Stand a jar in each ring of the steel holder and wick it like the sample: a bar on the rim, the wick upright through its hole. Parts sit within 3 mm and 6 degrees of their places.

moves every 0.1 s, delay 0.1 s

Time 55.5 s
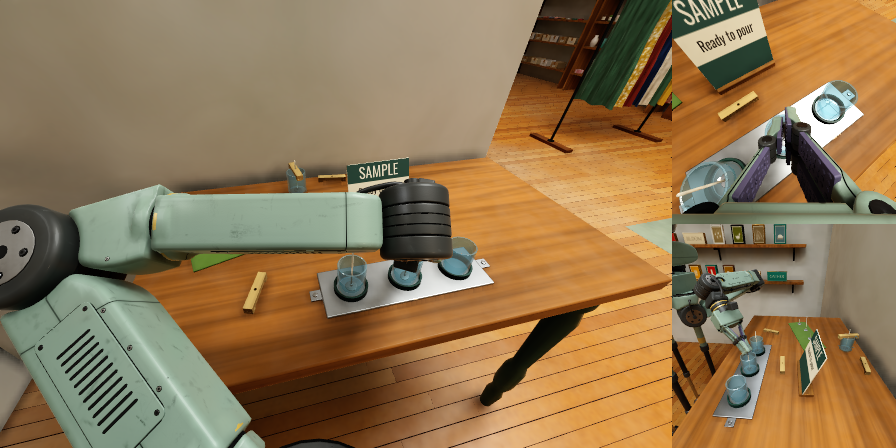C539 R538587342526572564593500462001e432551299

hold
hold
hold
hold
hold
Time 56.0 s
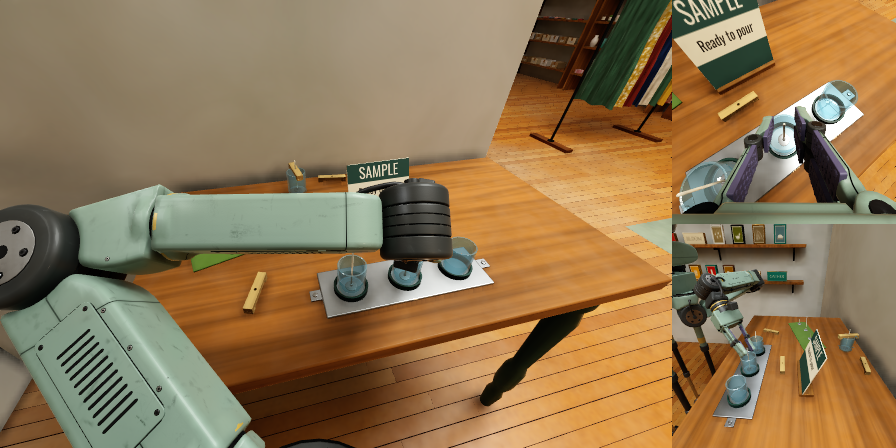C539 R538587342526572564593500462026e432551299

hold
R496491501
R490482503
R475477507500499500500
R462479511500497500503
R452483514501494499500
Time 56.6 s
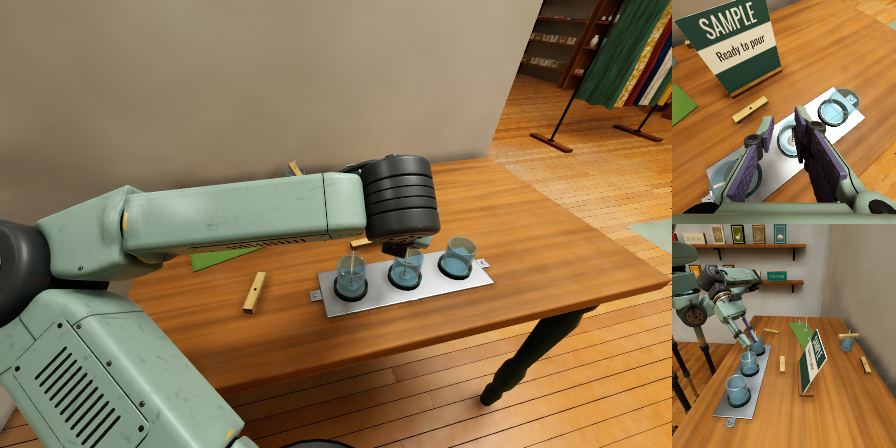C539 R533581344526572565593500463026e429552295

R449488515501492499500
R449493515502490500500
R448496516502488500500
R448497516502487500500
R449497515502487500500
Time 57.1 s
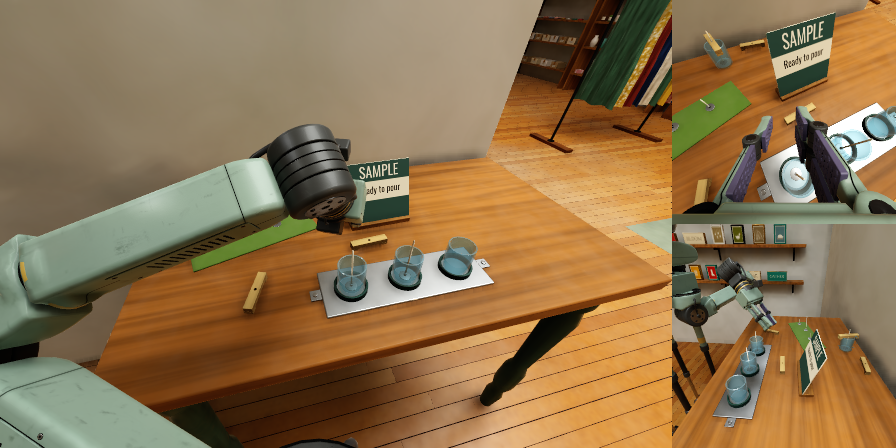C539 R505575352516570570598500479029e417561278

R447497515503486500500
R448497515503487500500e493511478
R448497515502487501500e494510482
R448497515502487500500e496507483
R447498515502487500500
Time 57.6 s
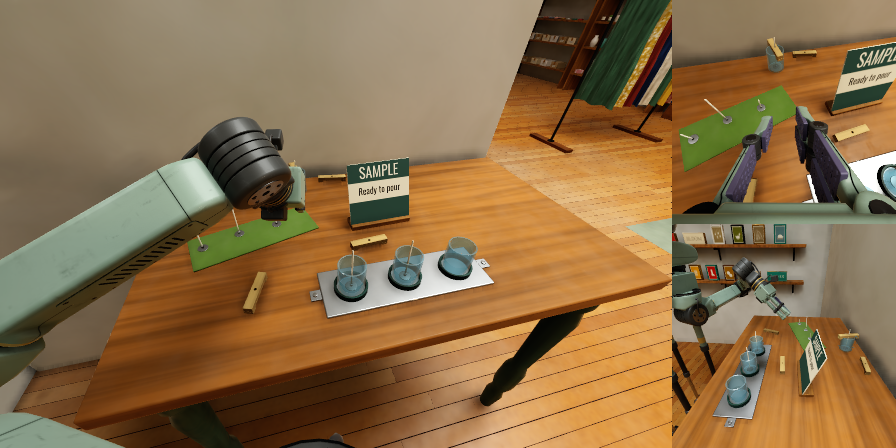C539 R481574359501567574600500499029e412567265

R449499515502488501500
R450501516502489501500
R452503516502491501500
R461506514502494500500
R471507512501497500500
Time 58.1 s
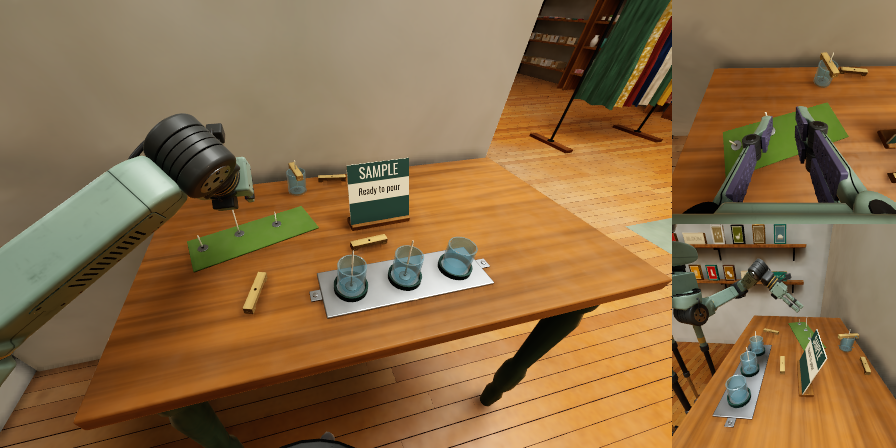C539 R452574369484565575598500520029e410570258

R484508508
R491507505
R497505503
R499503502
hold
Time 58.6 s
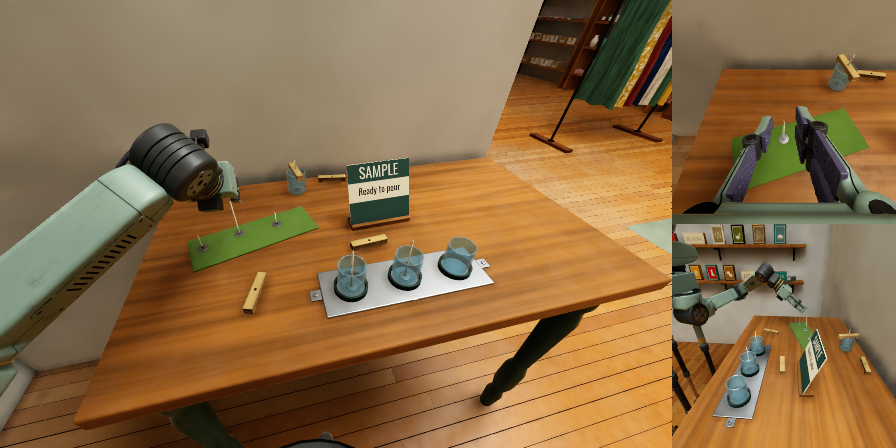C539 R445578372483564575598500522029e410574256

hold
hold
R500508504
R499516508500499500487
R498522511
R497522511500500500484
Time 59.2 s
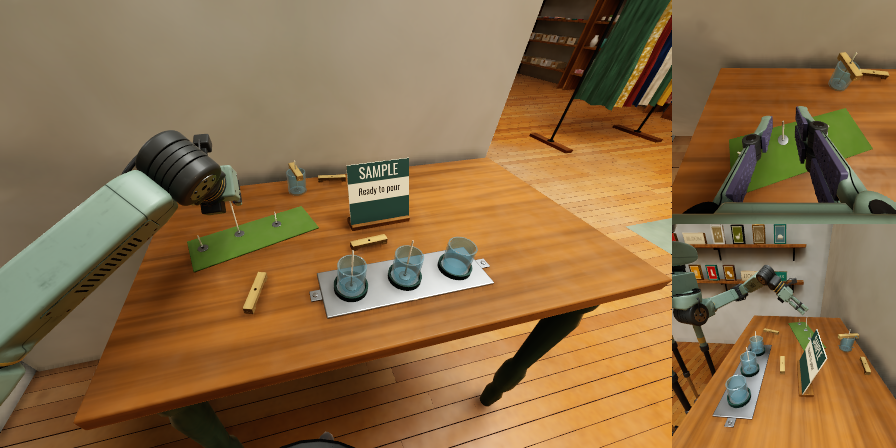C539 R445580373483564575598500522029e410576257

R498517508
R499512505
R499506502
hold
R500500500
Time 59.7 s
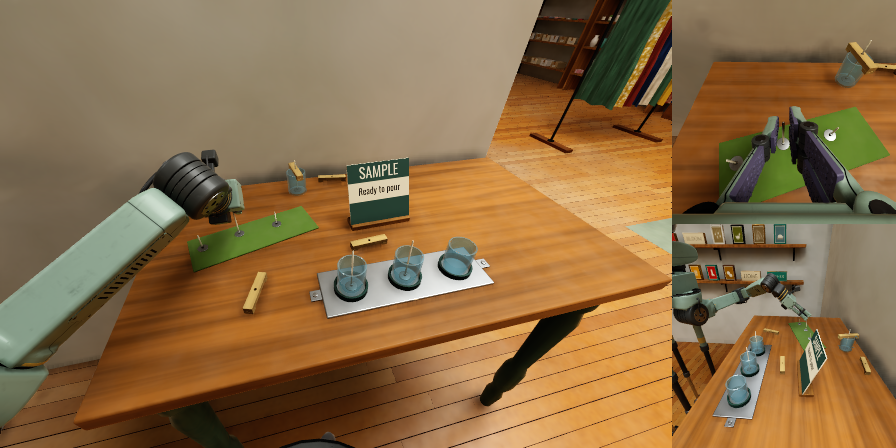C539 R444589377483564575597500522013e410580259

R501500500500500500487
hold
R500500500
hold
hold
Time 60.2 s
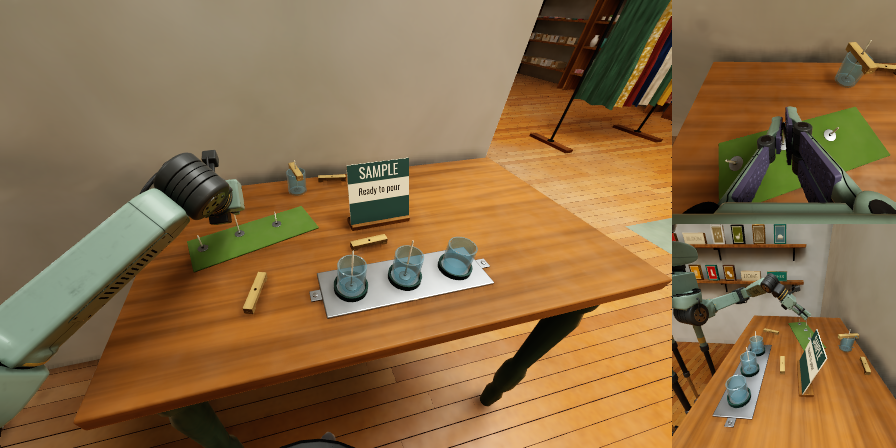C539 R444589377483564575598500522003e410580259

hold
hold
hold
R506492499
R515485497
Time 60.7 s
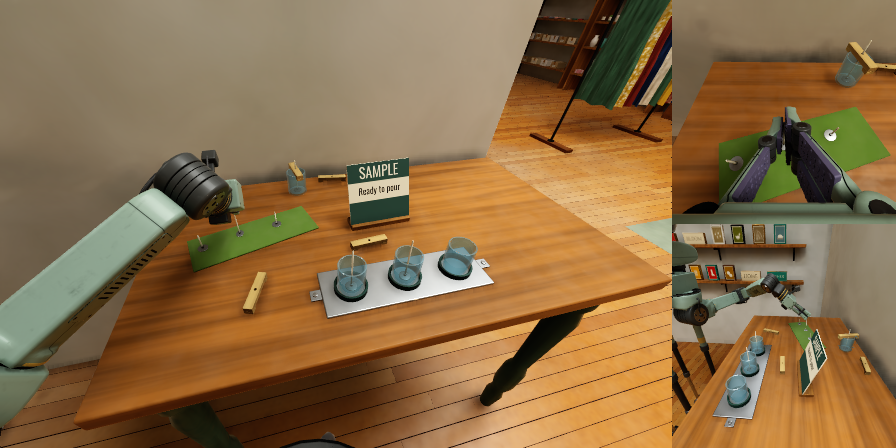C539 R444589377483564575597500522001e410580259

R530482493500501501500
R543483490500503500500
R551486488500506500500
R552490488500508500500
R553491488500510500500
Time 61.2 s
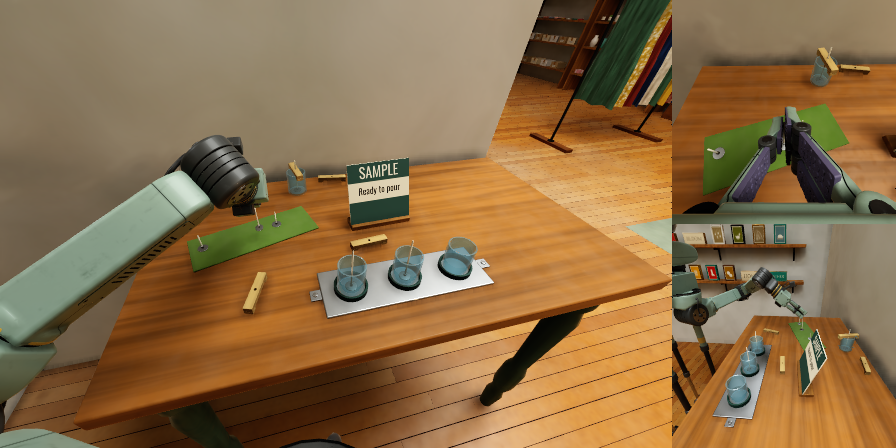C539 R458581374485564575598500519001e411573265

R554492488500511500500
R554493488499512500500
R554494488500512499500
R553494488500512499500
R553493488500512500500
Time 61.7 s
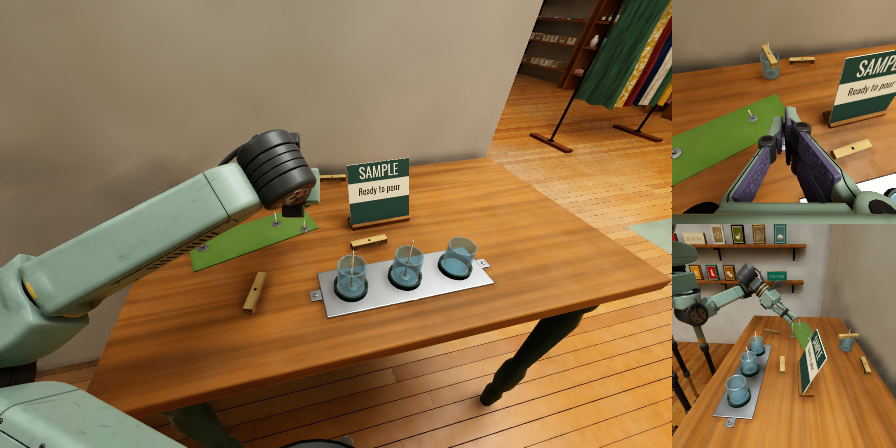C539 R485577368499564577600501501001e415567275

R554493487500512500500
R554493487500512500500
R553493488500513499500
R554493488500513499500
R553494488500512500500
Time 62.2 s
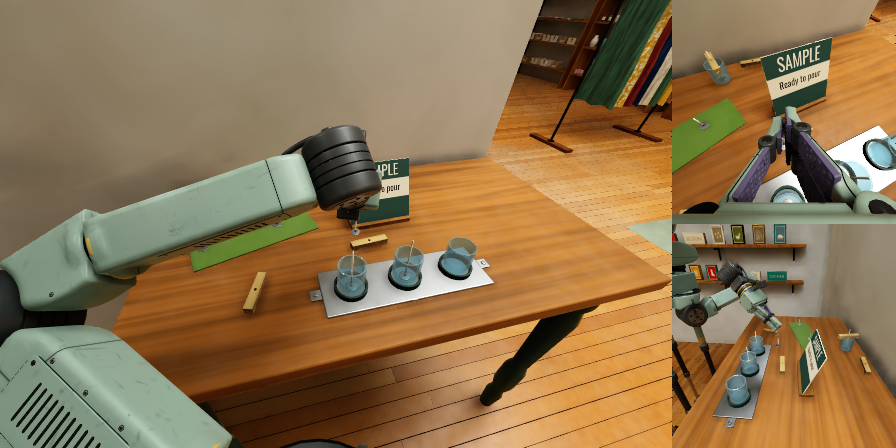C539 R516573360517564575598500478001e423560289

R554493487500512500500
R553493487500512500500
R553493487500512500500
R553495488500510500500
R551496488500507499500
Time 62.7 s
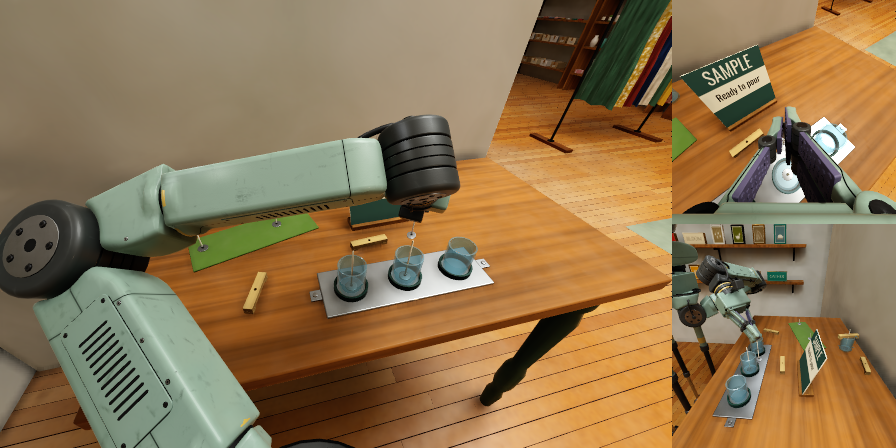C539 R544570353532564570591501458001e437552304

R542498490500504499500e534490524
R533500491e532502526
R522501495500501500500e523507521
R513502497
R506502499
